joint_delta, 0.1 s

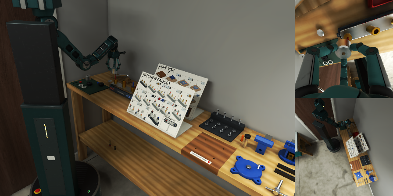R joints 53 31 96 30 -98 141, 410 -352 188, 0 0 -100, -100 4 0, 40, tips 0 -28 152, 23 13 152, -26 15 152. Torso joints 833. Base. Camera -1285 -526 791, 89 -6 -45, -4 -100 5

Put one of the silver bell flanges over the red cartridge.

R518503483505506481485t500515494i479488490m521489491 B500500500
